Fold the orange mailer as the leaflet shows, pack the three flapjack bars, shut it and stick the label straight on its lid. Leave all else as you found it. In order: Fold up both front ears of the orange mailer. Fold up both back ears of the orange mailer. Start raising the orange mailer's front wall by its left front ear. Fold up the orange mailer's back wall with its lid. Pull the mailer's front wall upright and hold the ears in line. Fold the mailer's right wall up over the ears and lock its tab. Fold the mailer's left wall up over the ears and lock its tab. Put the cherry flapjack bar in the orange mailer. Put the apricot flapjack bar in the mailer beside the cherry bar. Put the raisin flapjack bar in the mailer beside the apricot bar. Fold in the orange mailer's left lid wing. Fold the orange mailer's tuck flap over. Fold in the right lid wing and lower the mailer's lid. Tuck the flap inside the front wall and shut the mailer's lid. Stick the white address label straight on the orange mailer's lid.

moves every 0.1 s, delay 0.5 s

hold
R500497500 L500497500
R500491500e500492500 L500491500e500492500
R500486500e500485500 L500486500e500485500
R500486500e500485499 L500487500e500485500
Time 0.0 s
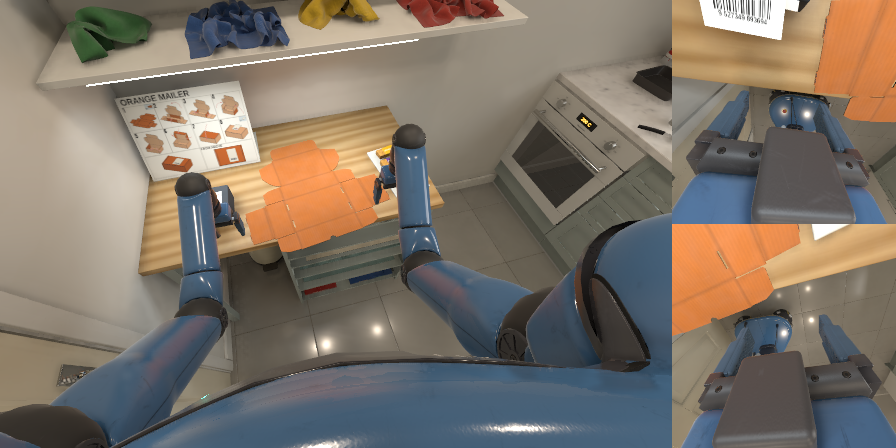C558 R545672380500600500598500521094e548638304 L414687356500600500598500521094e434639279

R500493499e500493499 L500493499e500492500
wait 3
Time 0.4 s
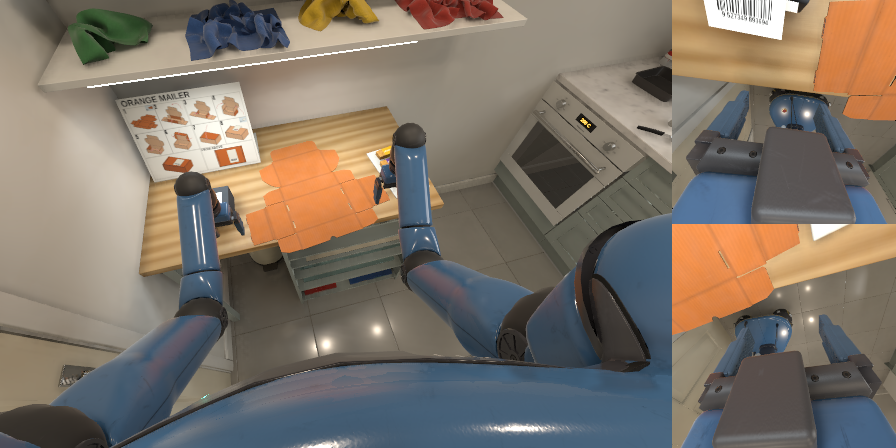C558 R545672380500600500598500521094e549639304 L414687356500600500598500521094e434640279

hold
R485517490505501501495 L508507480500501499493
R470533480508502501491 L516515461500501498486
R464534469506502501500 L518518452500502498500
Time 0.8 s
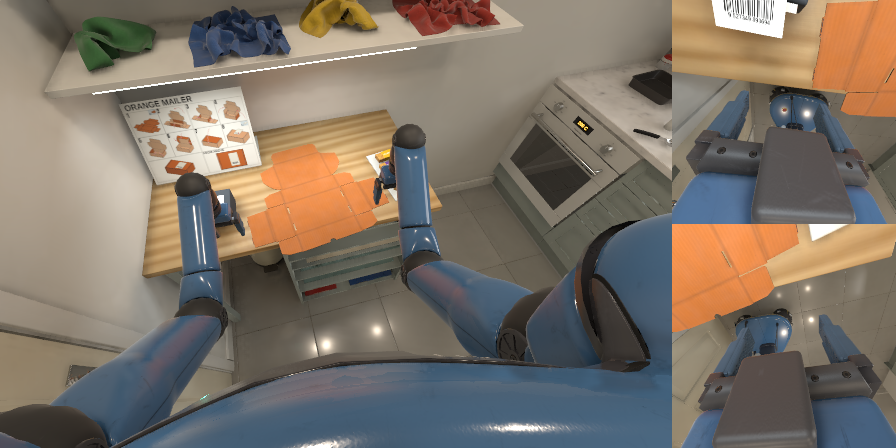C558 R545672380500600500598500521094e548638305 L414687356500600500598500521094e434639279

R465527462502501501486 L517517451
R466523458499501501500 L517516452500502499500
R467520457497501501500 L518515453500502498500
R468518456496501501500 L518515454500502498500
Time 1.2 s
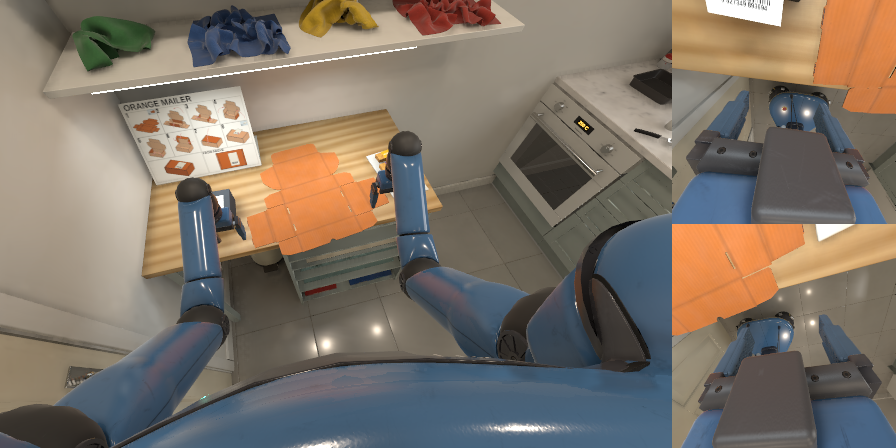C559 R540678377499600504598500520094e548640300 L416690349501600500598499520093e435641275

R469517455497501501500 L516513457500501498500
R470516453497501502500 L510507473
R471515452497501502500 L503502490
R473514455497500502500
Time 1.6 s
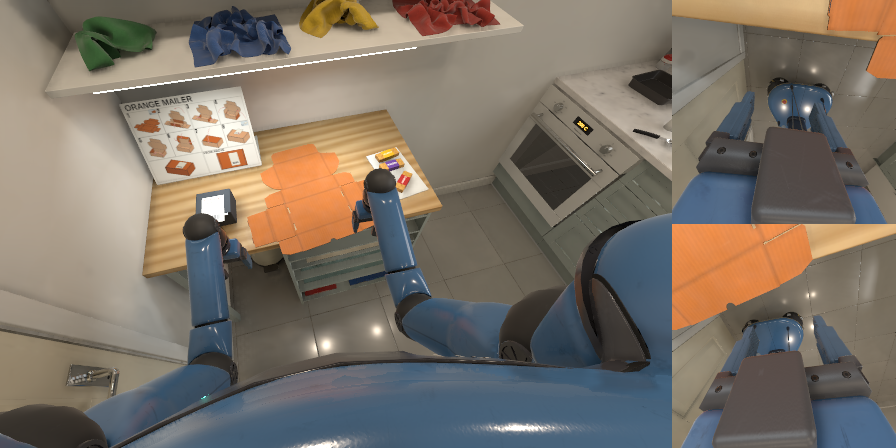C558 R525689362499600507598500518080e545648284 L424697330503600501598497517080e440650256

R476513462497500502500
R484508475
R492504487
hold
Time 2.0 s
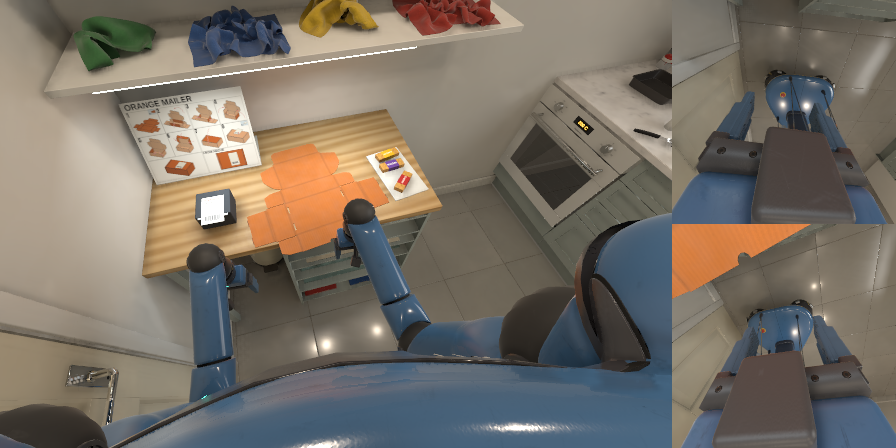C558 R511696341497600502599503516080e545651270 L430701315505600501599495516080e444652237

R500500499
hold
hold
hold
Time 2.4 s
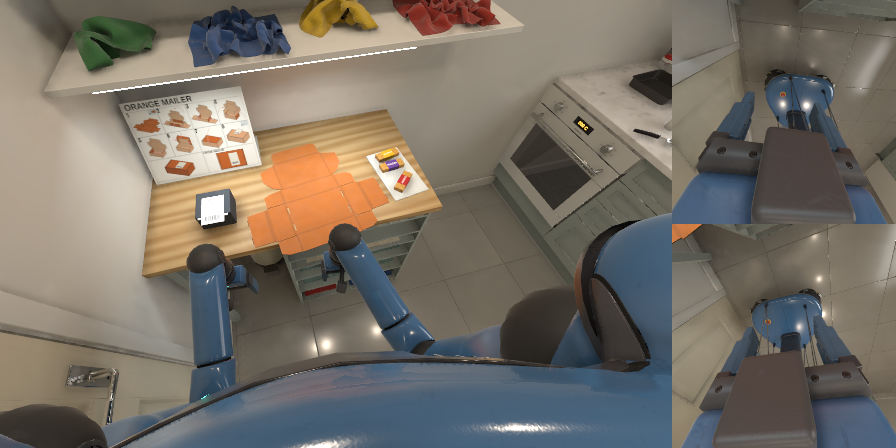C558 R503701327496600499599505515080e548652260 L430701315505600501599495516080e445652237

B503495502
B509487506
B516478511
B522469514
B528461517
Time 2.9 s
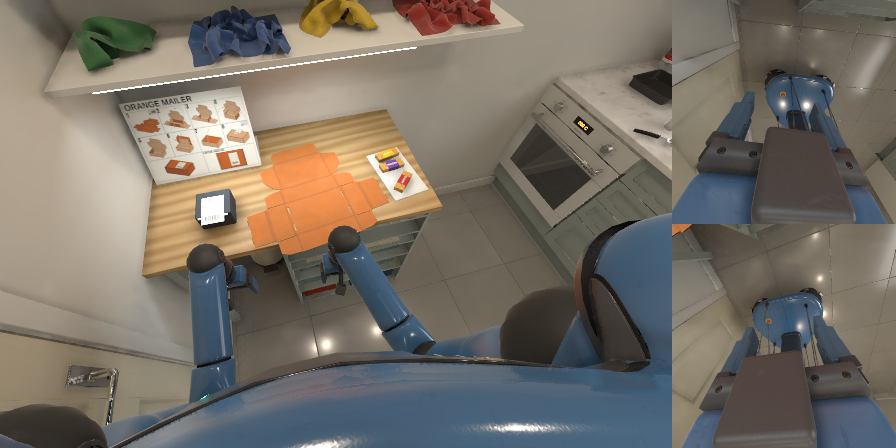C558 R502701326495600499599505516080e548652260 L430701315505600501599495516080e445652237

B532456520
B535452523
B537450524
B538449524
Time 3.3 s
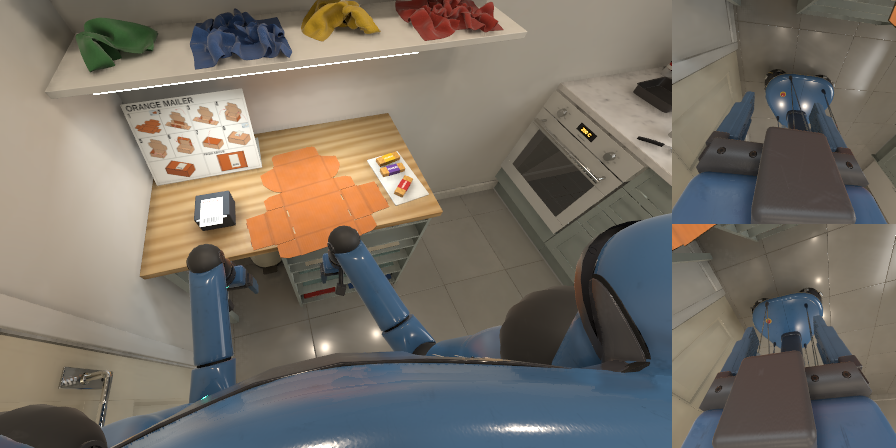C558 R503701327496600500599504516080e549652260 L430701316506600501599494516080e445652238

B537450524
B535452523
B532455522
R499499499 B529460519
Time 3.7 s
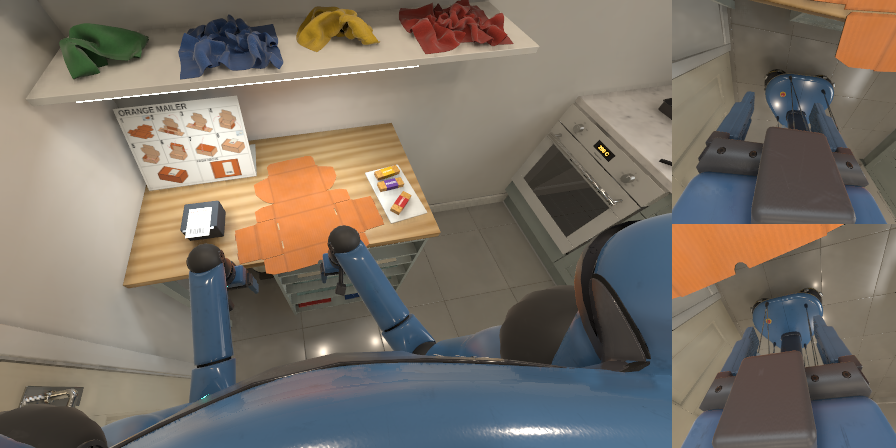C558 R502701326495600499599505516080e546652257 L429701315505600501599495516080e442652235

B524467516
B519474512
B512483508
B505492504
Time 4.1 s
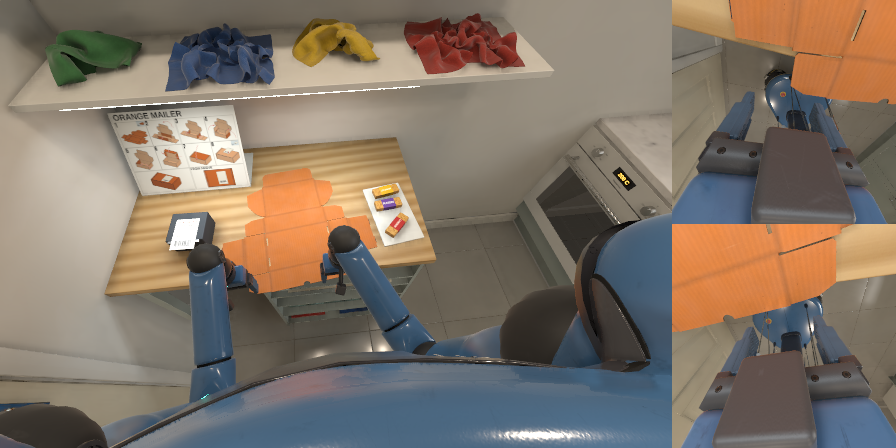C558 R502701326495600499599505516080e546652257 L429701314505600500599495516080e442652235

hold
hold
hold
hold
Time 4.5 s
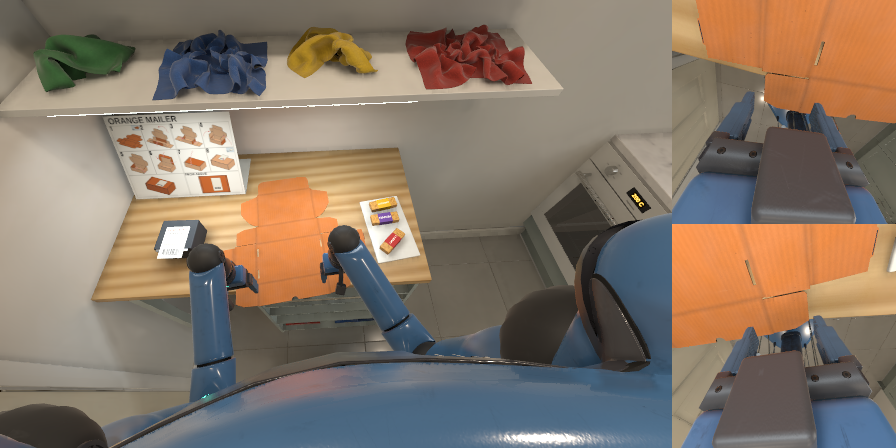C559 R502701326495600499599505515080e547652258 L429701314505600500599495516080e443652235

hold
R503509504500499500500 L503508501500499500500 B500500500
R503516505500498501500 L504515500
R501517502 L502517498
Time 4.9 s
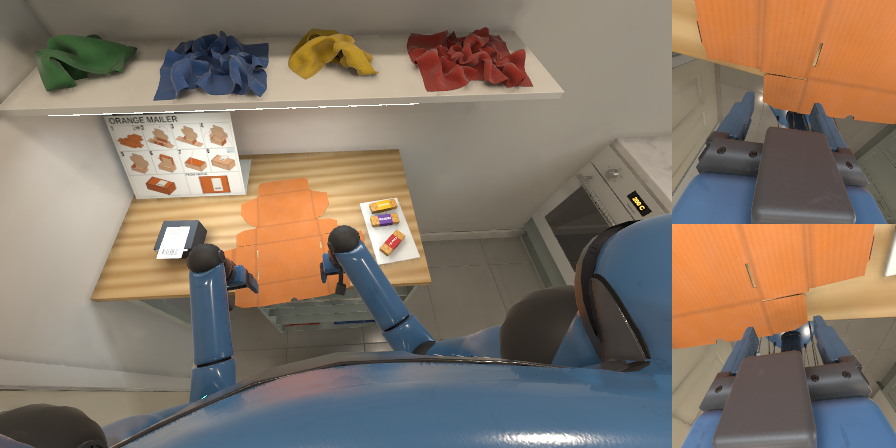C558 R503701326495600499599505516080e549652260 L430701315505600501599495516080e445652238

R500515500 L500515498
R500514499 L500514500
R500513500 L501513501
R499510500 L502509501
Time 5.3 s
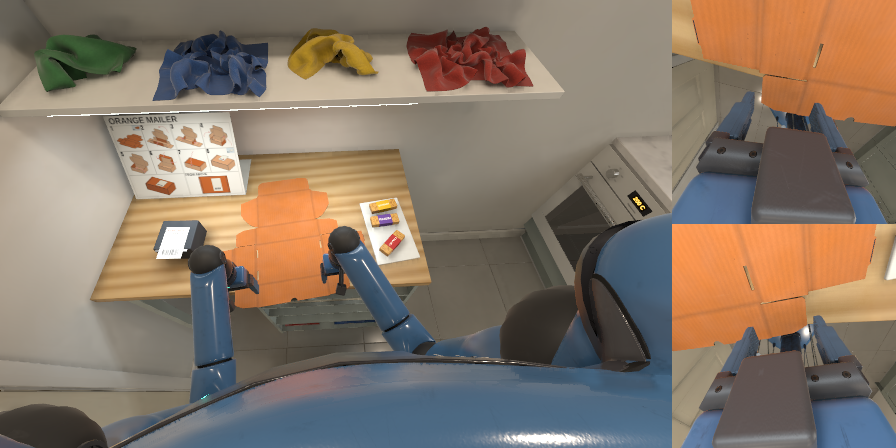C558 R503704326495600499598505517080e548652259 L430704314505600500598495517080e444652236

R498505500 L502505501
R497503499 L503503500
R495503499 L503501500
R494502499 L504500501
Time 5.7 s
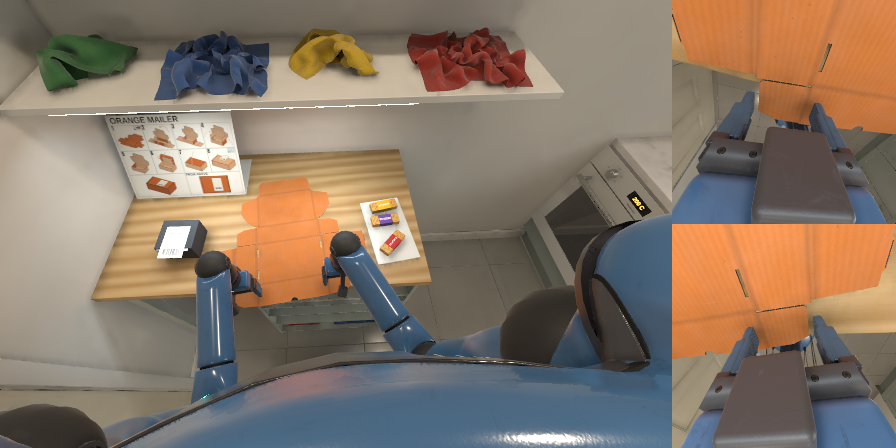C558 R503711327494600499598506517080e549652260 L431711315505600501598494517080e445652236

R493502499499500500500 L504500501500500502500
R494500499500500494500 L502498501499500507500
R494496499502500490500 L502495501498500511500
R493490499 L505489501498500508500
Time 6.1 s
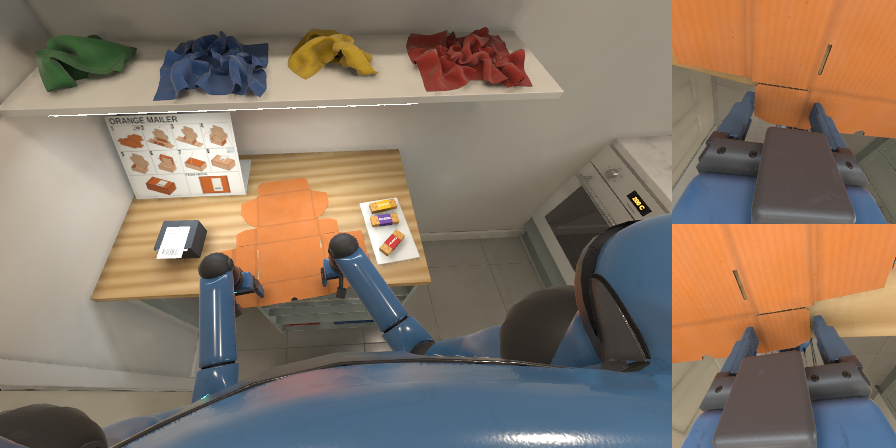C558 R502712327496600500598504517081e548652260 L431713315505600501598495517080e444652236

R490484499 L508483502500500501500
R486477498499500506500 L513478503501500494500
R485476497498500509500 L515477503501501491500
R494484499498500511507 L506485501502501490500
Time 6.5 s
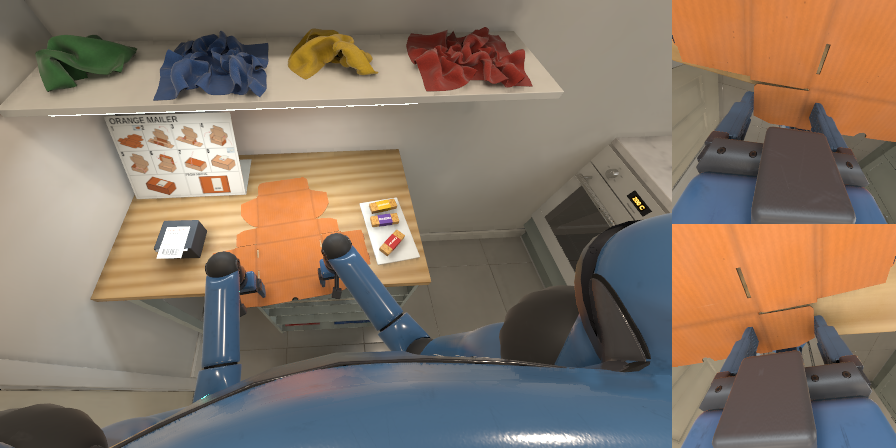C558 R502712327503600500598497517081e546652262 L432712315497600500598503517081e445652236

R506496501498500511500 L493496499502500489500
R513511503498500511500 L485511498502500488500
R514523503498500511500 L485523497502500489500
R509522501499500509500 L492522498502500491500
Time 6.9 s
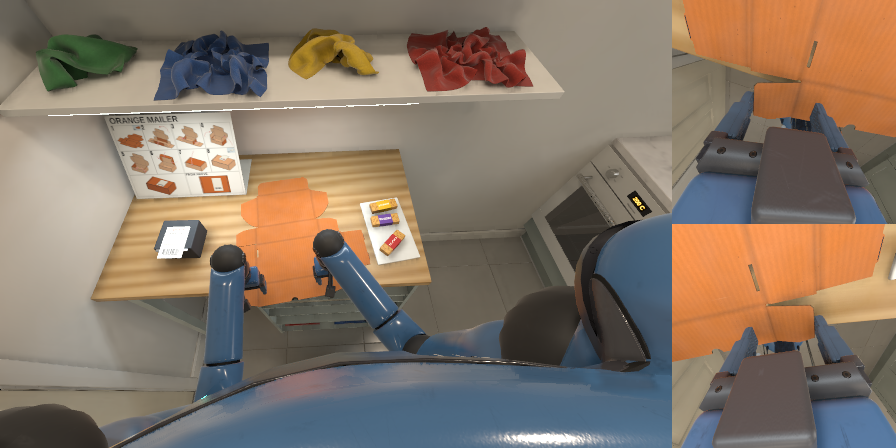C558 R499704327504600500598496517082e545652263 L435703316496600499598505518082e445652237

R501514499500500507500 L500514500501500493500
R496506499500500504500 L504506501501500496500
R495501499 L505501501
R495496499 L505496500
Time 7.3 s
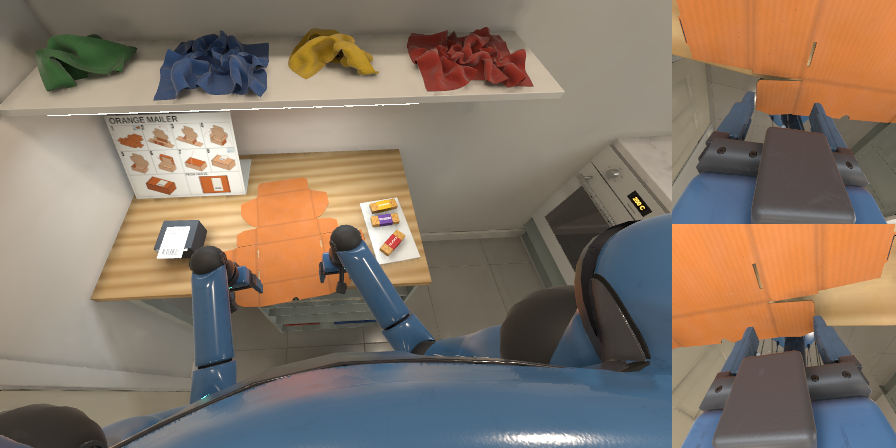C558 R502705327488599497598512517080e548652260 L432705315512599502598488517080e445652236

R495491499 L505491500
R493486499 L506486501
R491483499500500500480 L508484502500500500480
R490484499 L509484502
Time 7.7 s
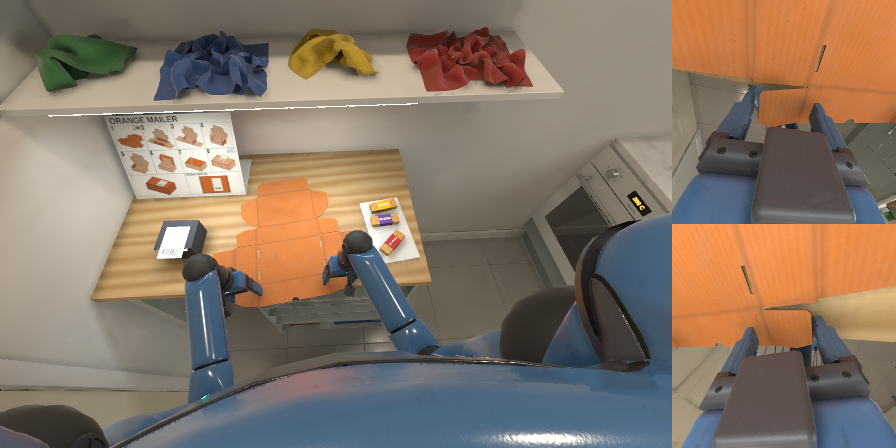C558 R502710327479598496596521517080e550652258 L432710315521598504596479517080e444652237

R490487499500500501460 L510487502500500499460
R485491497499500502500 L515492503
R479497496499500502500 L521497504500500498500
R473503495499500503500 L527502504500500496500
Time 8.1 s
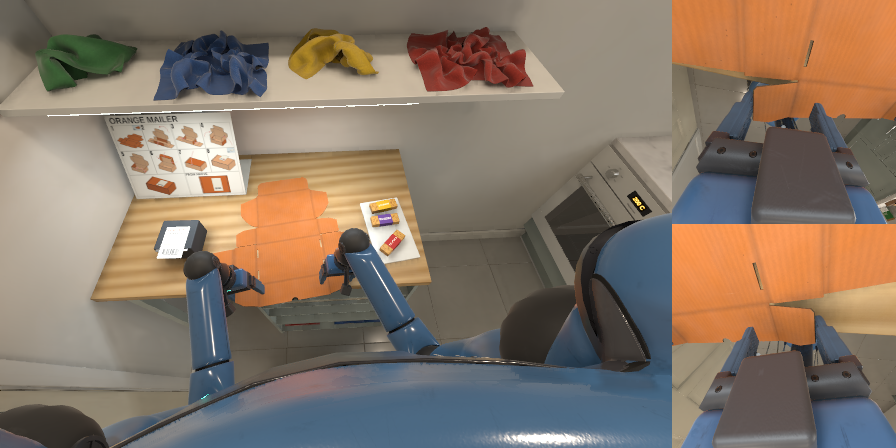C558 R500706326480598497596520517080e550652258 L434705315520598504596480517080e445652236

R469509495499500505500 L531508505501500495500
R474512496499500505500 L527515504501500495500
R481514498499500505500 L520519503500500495500
R488513499500500504500 L512514503500501495500
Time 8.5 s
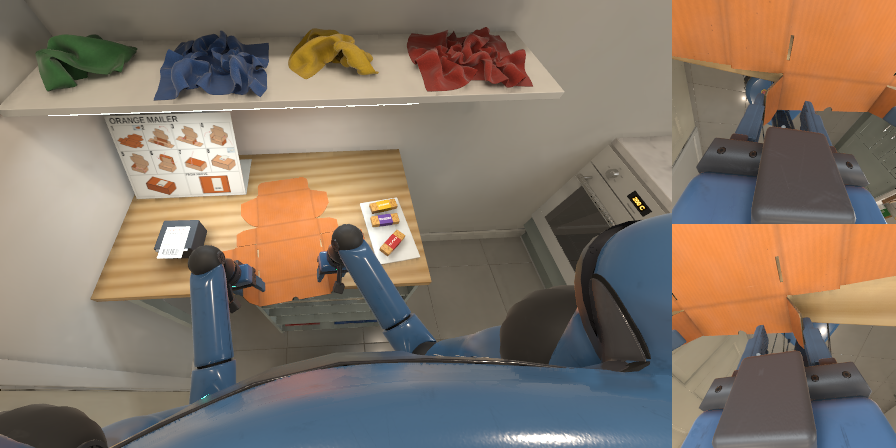C558 R494701326478598496596522517043e548652260 L440701316521598504596479517045e445652236

R493511498500500503500 L507511502
R497508498 L503509501501500498500
R499502501500500500504 L501507501500500499500
R500489503500500497500 L498492502499500502500
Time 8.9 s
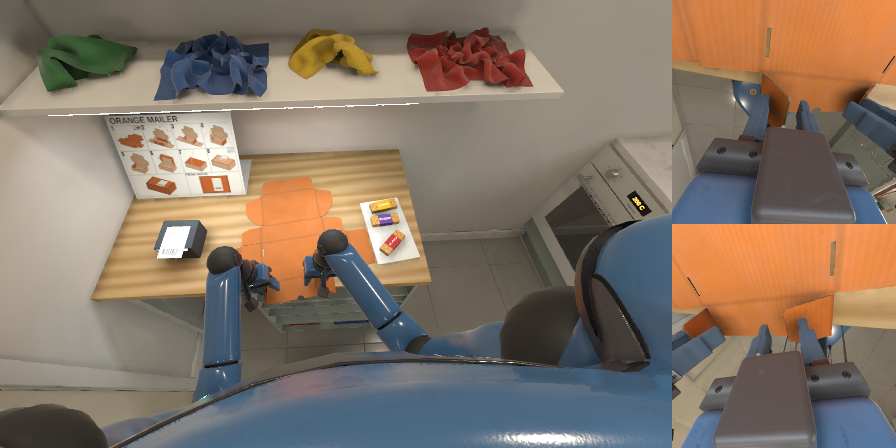C558 R482705324473596495595528516040e546652263 L451705318526596505595473517040e445652236

R502474507500500494512 L495477506499500505510
R502471517501500493500 L492472516499500506500
R503478527501500493521 L488478524498500507521
R505487536501500493500 L483487532498500506500
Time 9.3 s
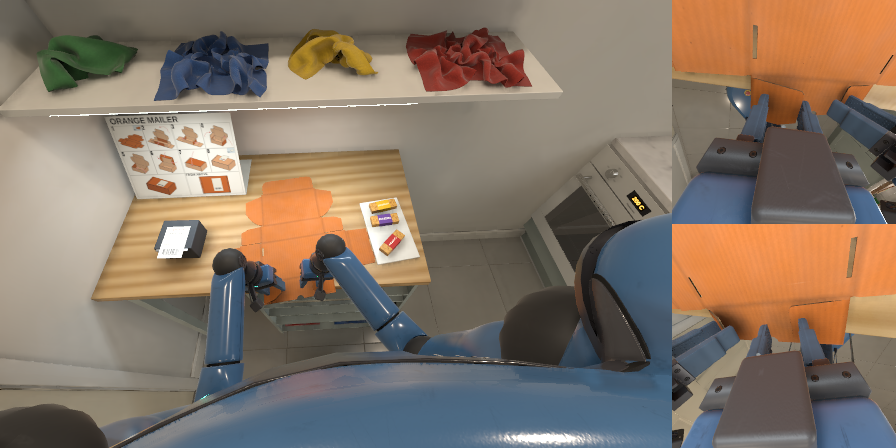C558 R479708324470595495594531516040e545652264 L454707320529595506594470516043e444652237

R508495543501500494506 L479495538499500506519
R511503549501500495500 L473502542499500505500
R514508552501500495506 L469507543499500505506
R517510554501500495500 L465510545500500505500
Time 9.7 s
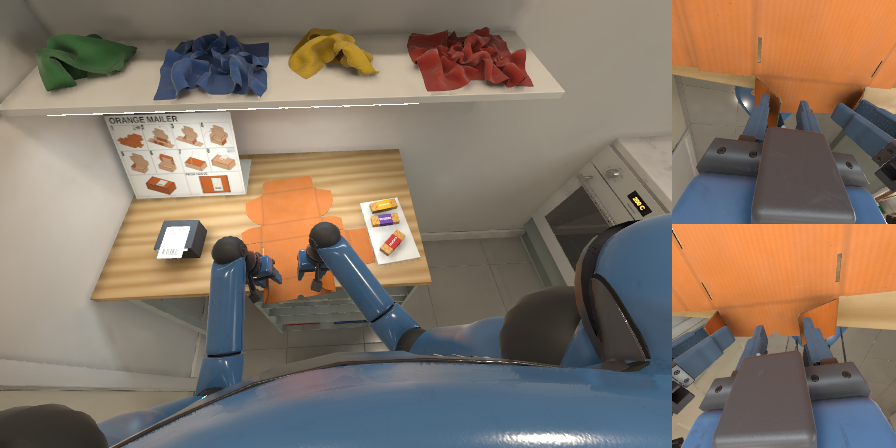C558 R480699328478597496596522517059e543651266 L452699323521598504596478517041e445652240

R518511554501500496507 L464511545500500504507
R518511552502500496500 L465511543500500504500
R516509547502500496500 L469509538500500504500
R511506532 L479506526
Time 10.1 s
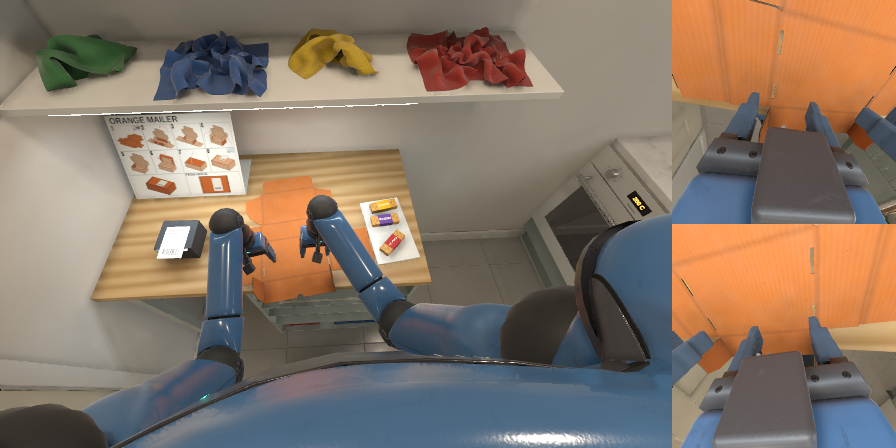C558 R484698348486599497598514517073e535648280 L441698340513599501598487517073e443649258

R506503515501500499500 L490503513501500502500
R502501504
hold
L500499499500500500500
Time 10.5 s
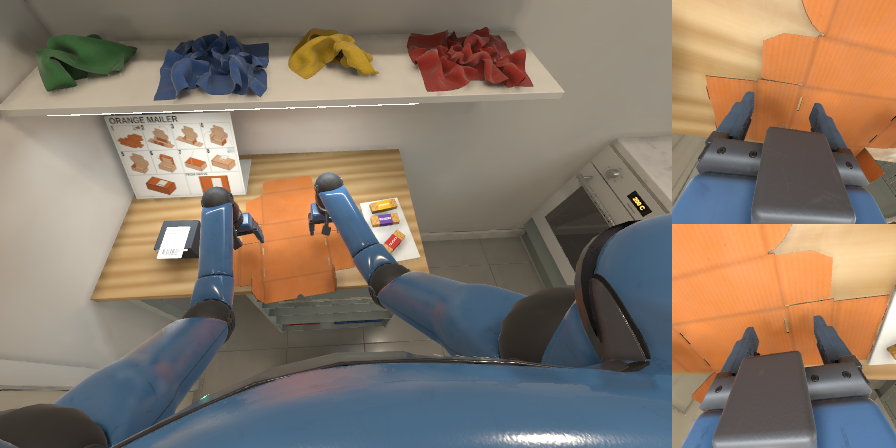C558 R492703371493600498598507517080e531640297 L426703359507600500598493517080e437640278

hold
hold
L500501500
hold
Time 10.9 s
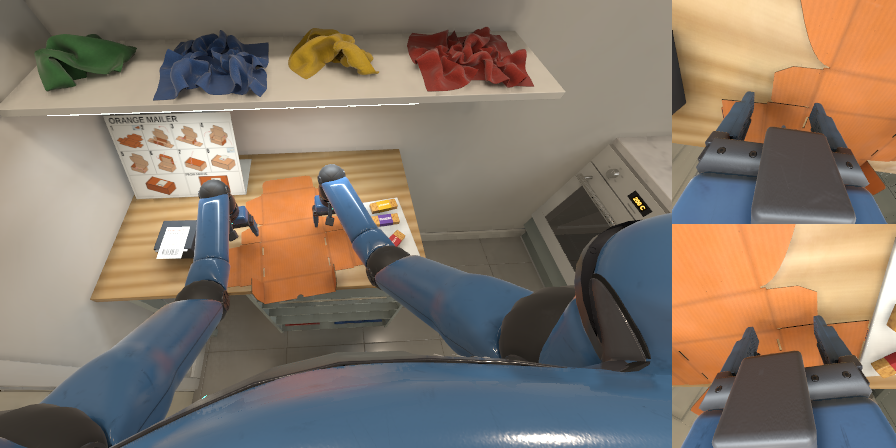C558 R494704377495600499598506517080e529634305 L422704365505600501598495517080e435635286

R504500502 L504501502
R510503508 L510504508
R511507510 L511508510
R506512506 L507512506
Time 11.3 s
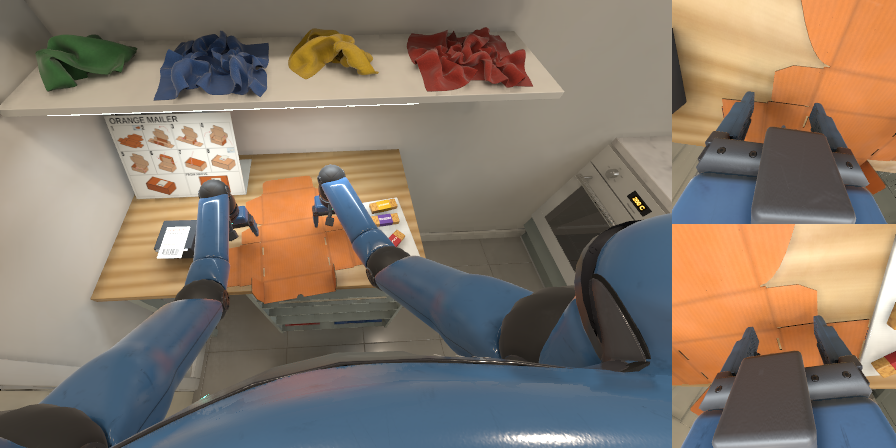C558 R494704377495600499598506517080e529634305 L422704365505600501598495517080e435634287

R501515502 L502515502
R499514500 L500514500
R498510499 L500510499
R498506499 L501507499
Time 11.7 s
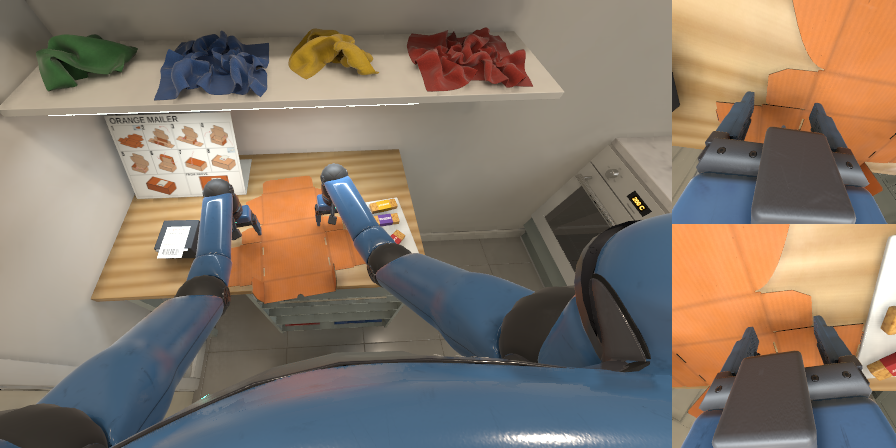C558 R497705380495600499598505517080e530634307 L424705367505600501598495517080e435633289

R498503499 L502503500
R497502499 L504503500
R495502499 L505503501
R494502499 L507502501
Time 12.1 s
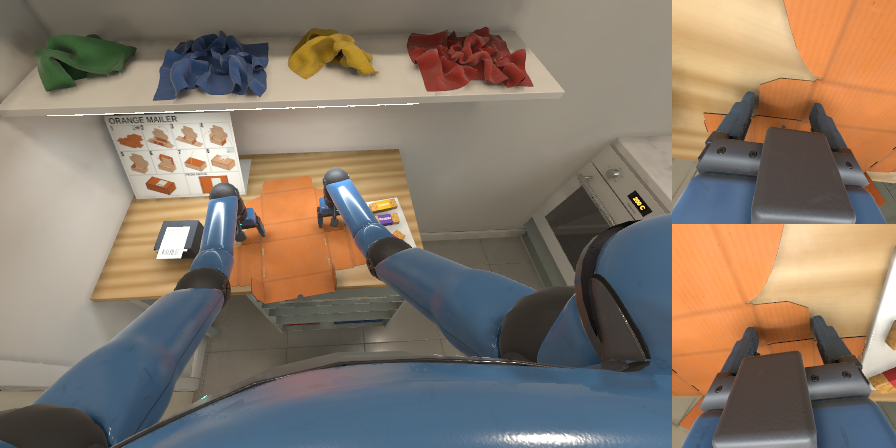C558 R498711380495600499598506517080e530632309 L425711368505600500598495517080e435631291

R495501499500500497500 L507501501499500502500
R496498499501500490500 L504499500498500509500
R495492499502500490500 L505493500498500510500
R493487499 L507487501499500504500
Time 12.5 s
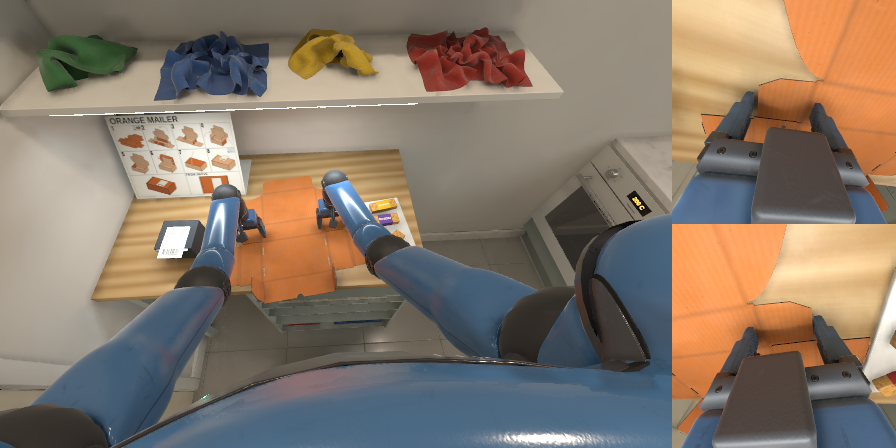C558 R497712381495600499598505517081e529631311 L426712368504600501598496517081e435630293

R489480499499500503500 L511481502501501497500
R484475497499499508500 L516476502501501493500
R488479497499499510500 L512480501501500490500
R500489499498500510500 L501489500502500489500
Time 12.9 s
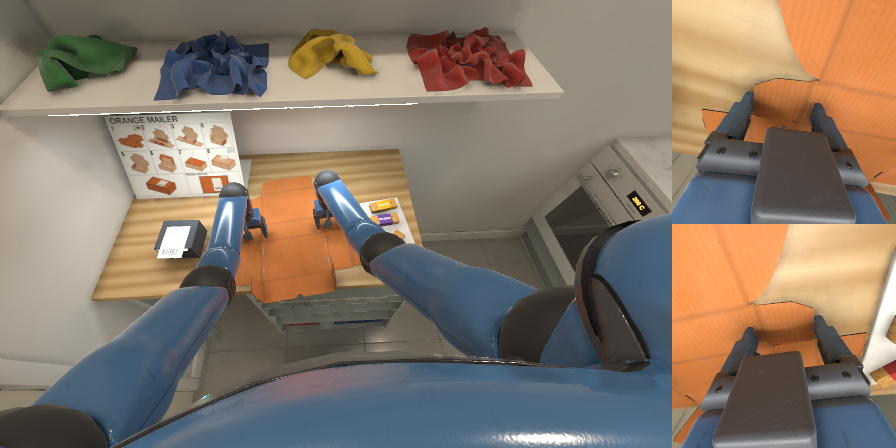C558 R496711381505600501598494517082e526629311 L427711368494600499598506518082e438630293

R511505502497500511500 L489505498502500489500
R515520504498500512500 L484520498502500489500
R512525502498500510500 L488524498502500489500
R505518501499500508500 L496517499502500491500
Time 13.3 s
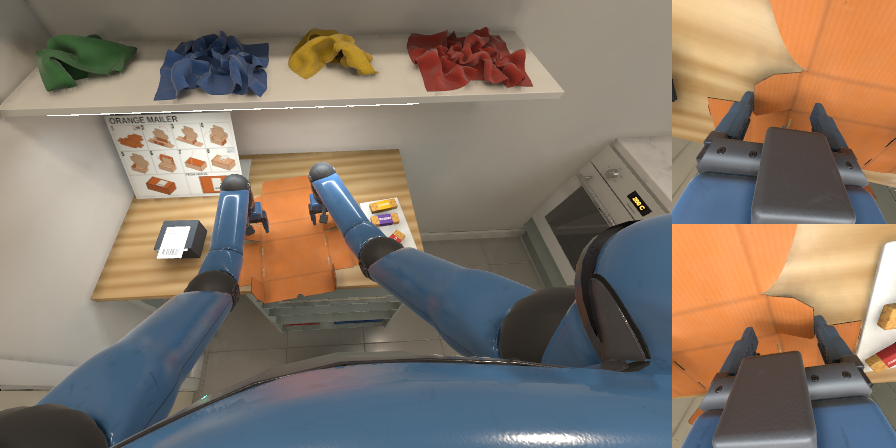C558 R493702380502600501598498518082e525631309 L430702369497600499598503518082e440632291

R499508500499500506500 L502509500501500495500
R495503498 L505503500
R495498499 L506498500
R495494498 L505494500
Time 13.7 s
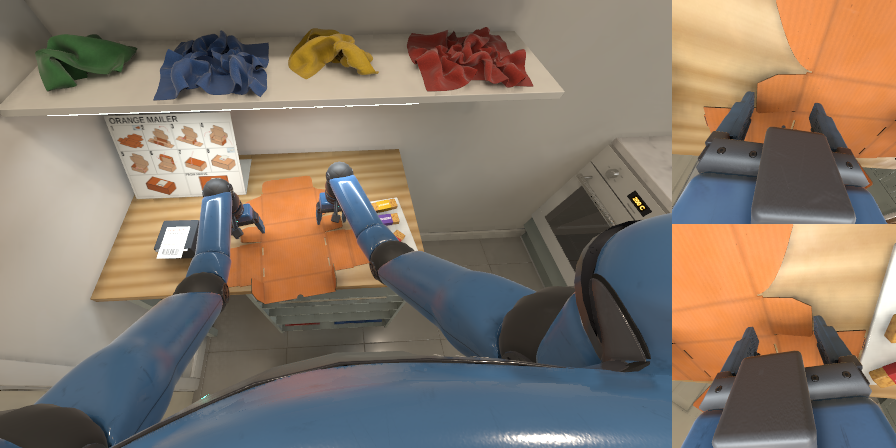C558 R497707380486599497597514517080e531633308 L426707368513599502598487517080e435632290

R495489499 L505489501
R492484499 L508484502500500499500
R490483498501500501479 L510483501501500499479
R490484497503500501500 L510484501503500500500
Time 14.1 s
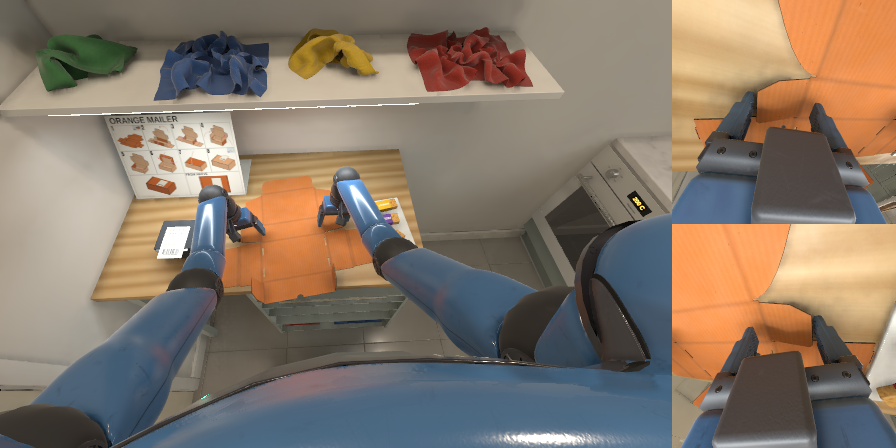C558 R496710381479598496596521517080e533632310 L427710368520598503596480517080e432630292

R488488497504500501460 L513489502504500500460
R483493496504500502460 L518493503505501499460
R476500495504500504500 L525499504505501498500
R470505495504500505500 L530505505505500497500
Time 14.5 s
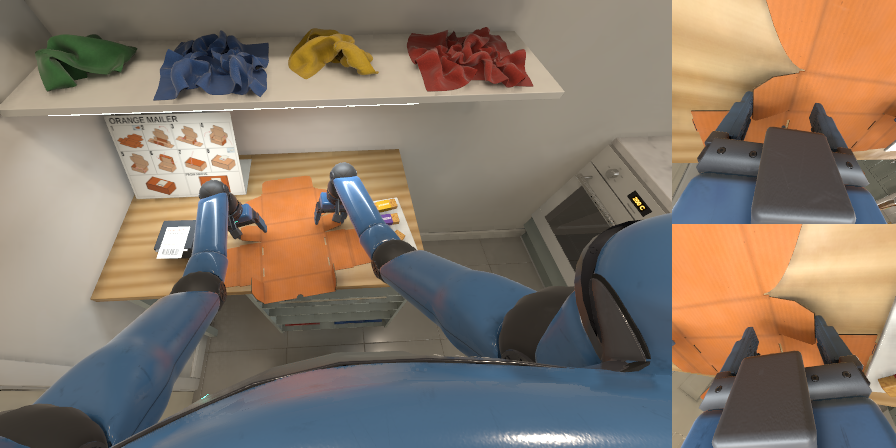C558 R494705380480598496596521517081e532633309 L429705369520598504596480517081e433632290

R470512494503500506500 L530512505504500496500
R477515497501499506500 L523516505503500495500
R484515498499499504500 L515515504502501495500
R490513499499500503500 L509513502
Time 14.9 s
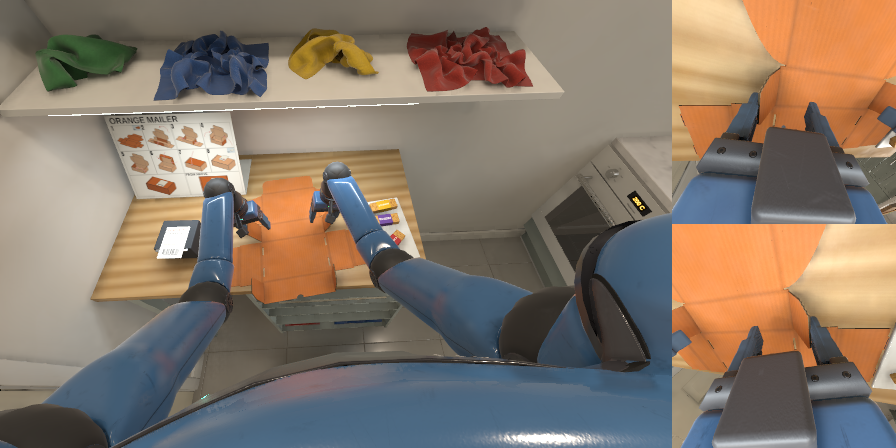C558 R487700379477597502596522518059e531636305 L436701370520597510596478515058e436635286

R495509499 L505509501500500498500
R498505499500500501500 L502505499
R500496499500500500500 L500493497499500501503
R501485498500500497500 L498476493497500504500
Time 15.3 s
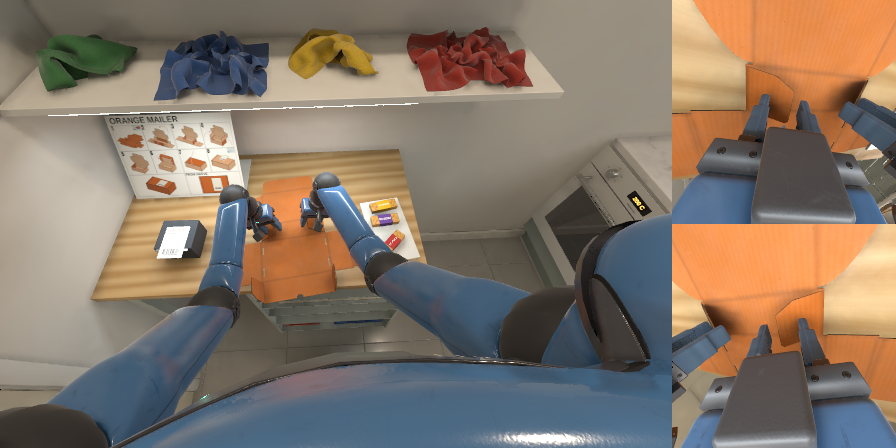C558 R476705377470595505594528520041e528636303 L447705371526595515595472514041e440637284

R501478496499500496496 L496465485496499505507
R500478491497500498500 L495468472494499504500
R498484485496500501483 L495476459494500502506
R495491479495500503500 L493482450494500501500
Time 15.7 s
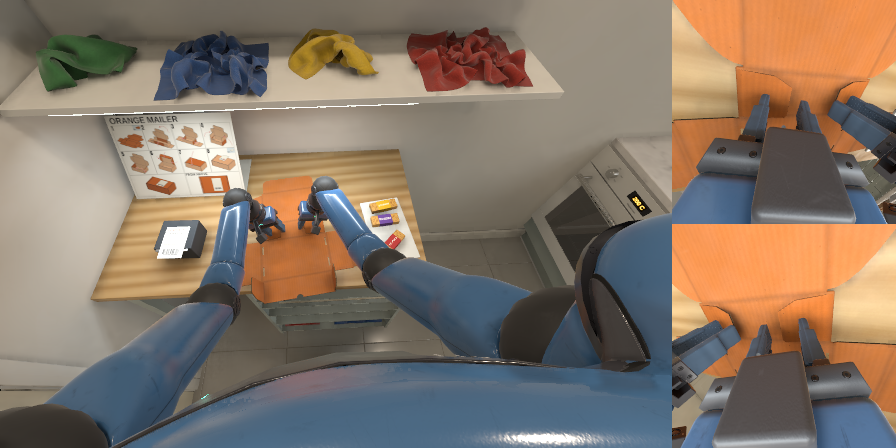C558 R474708377468595504593530520040e527635305 L449708372528595515594470514041e440636286

R491497475495500504471 L492488443496500500504
R487502474495500504500 L491493440498500500500
R483507474496500504491 L491496440499500501503
R479511476498500504500 L491498444
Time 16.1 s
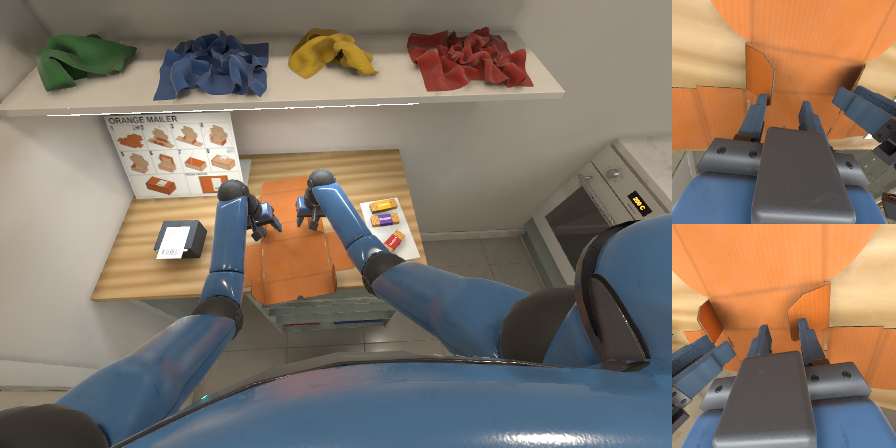C558 R474700374472596502594527519040e527636302 L447695363522597508596477516052e441640279

R479516480499500503495 L493505454
R482520484 L497515467
R487518489 L499517479
R493511494 L500511489
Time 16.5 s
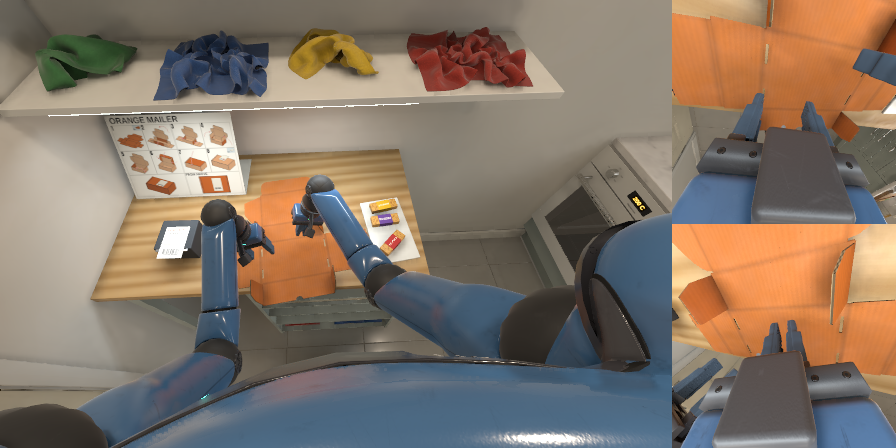C558 R470699363466594495593534517005e528639297 L444691339521598505596478517059e442648261

R497504498 L500505496
hold
hold
hold
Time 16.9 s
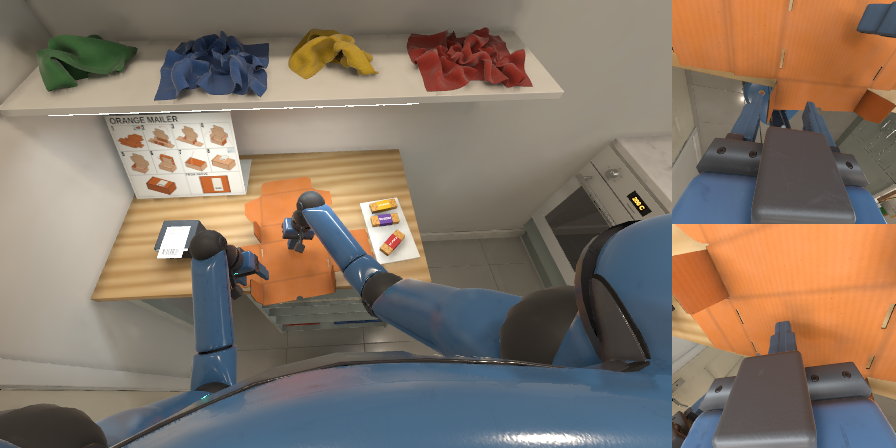C558 R461707355463593493591537516000e527641293 L441694321521598504596479517059e444652243

hold
R499506498 L502506496
R499511496500499500500 L505511493499500500495
R499511497 L508511497
R500509499 L510508502500500500481
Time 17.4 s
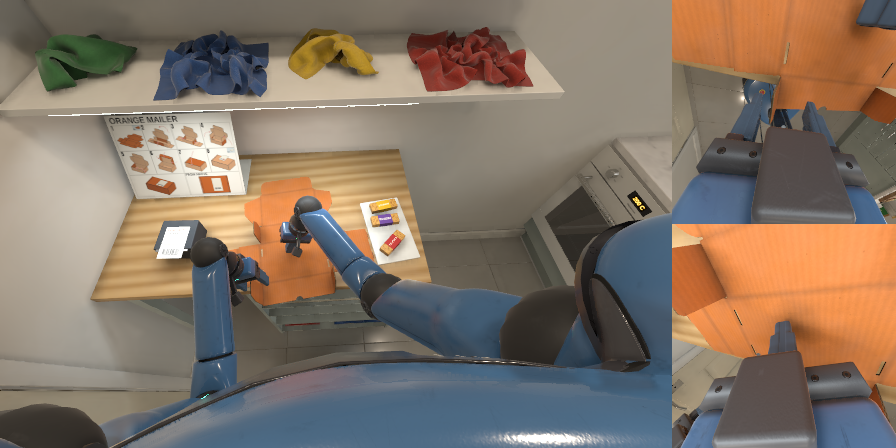C558 R460709354463593493591537516000e526641292 L441696319521598504596479517059e444652239

L507504503
R500508499 L505501503501500498500
R500508499499500500500 L514504504501500496500
L525508506500500495500
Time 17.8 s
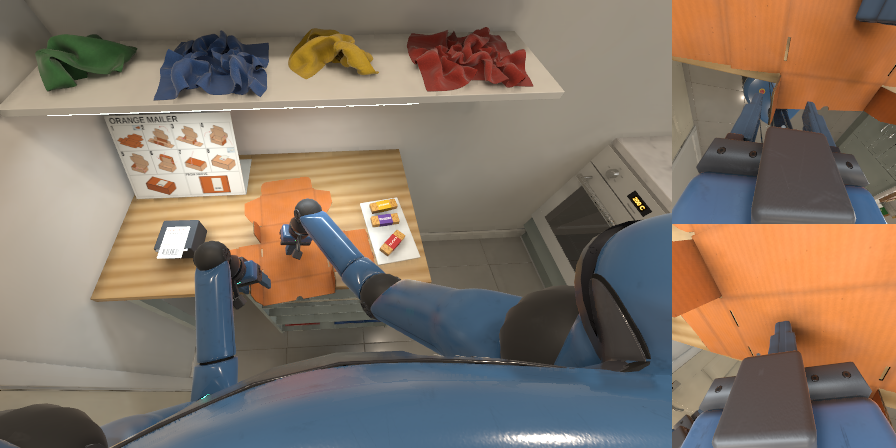C558 R460711353463593493591537517000e526641292 L443699317521598503596479517057e445652238

L525512506500500495500
L519514505501500496500
L512514503501500496500
L507512502
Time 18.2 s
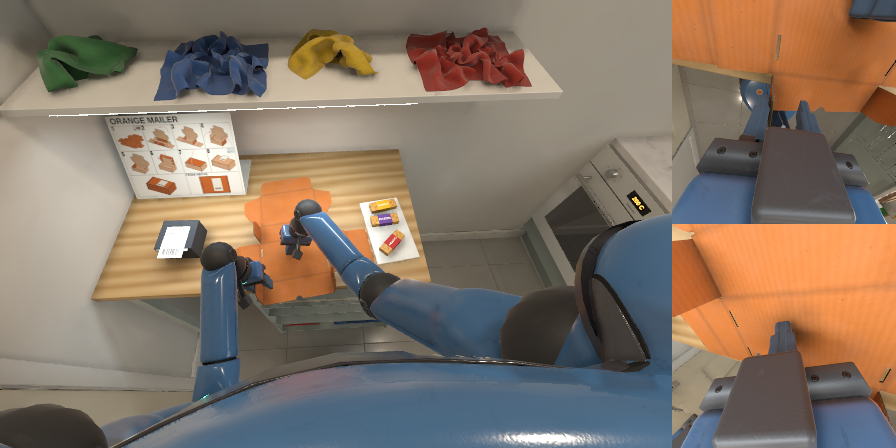C558 R459712354463593494591538517000e525640294 L446701319522597504596477517040e444652238

L502509502
L500501501500500500496
L497479499499500503500
R500506499 L495459497499500505482
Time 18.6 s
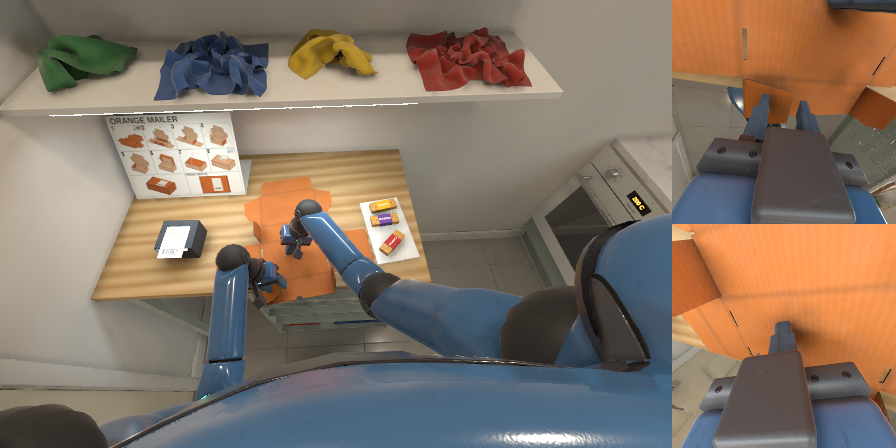C558 R459712354462592493591538517000e525641293 L456706321528596505594472517040e445652238

R500500499 L494460496
R500494498 L493471493499500501480
R497493495 L491481487
R495495493 L488488480
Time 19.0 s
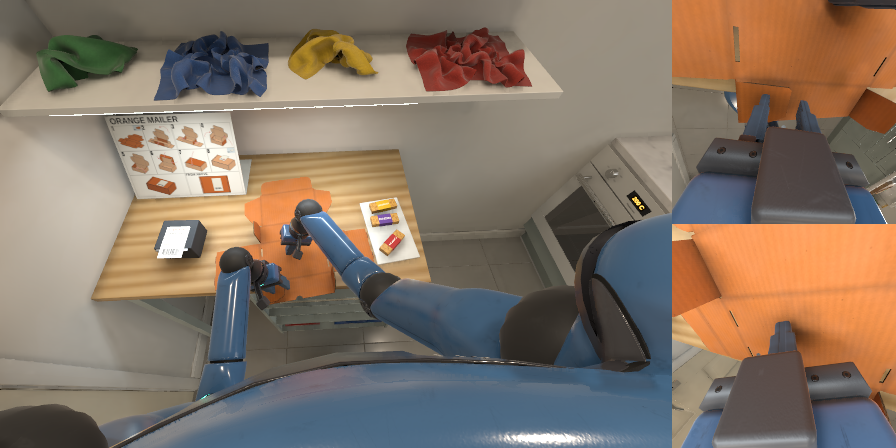C558 R459712354462592493591538517000e525641294 L457707321529596505594471517040e445652238

R494497491 L485497472
R494497490 L484506468500500499492
R495498491 L485514472
R495499492 L488520480
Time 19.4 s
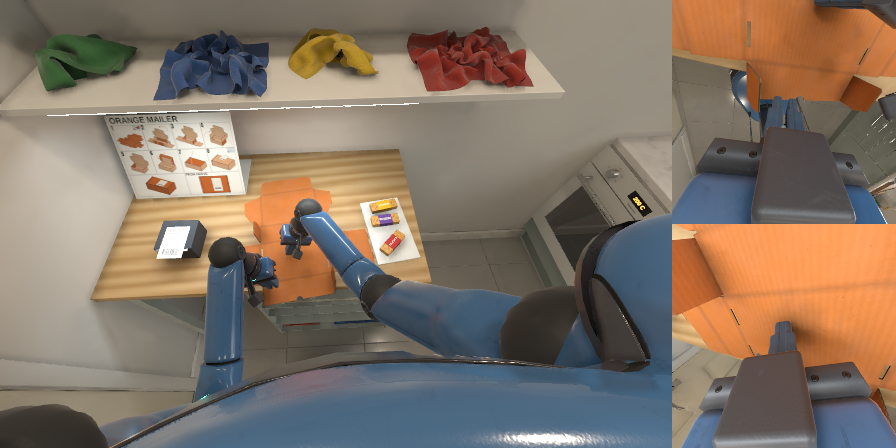C558 R460710352463593493591538517000e526641292 L455692317525597504595475517008e445652237

R494499492 L493525490500500501500
R495499493 L497527498
R497500496 L499520501
R499500498 L500510500
